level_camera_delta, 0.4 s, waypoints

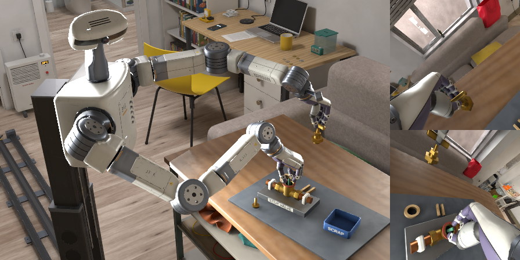R 275 1049 1483, 0 100 0, 100 0 2, 8, tips 15 30 125, 16 63 126, 6 44 74, -10 40 66, -22 39 59. L 401 941 1662, 0 100 0, -88 0 -47, 7, tips 15 -36 124, 21 -58 125, 4 -57 125, -12 -56 121, -28 -53 109. Base. Camera 1148, -2 49 87, 100 4 0

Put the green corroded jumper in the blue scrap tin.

R499500501500500499492t500507500i500495500m500500499r500500500l501499500 L500499500500500500493t499481493i499513495m501506497r500502500l500500500 B500501501
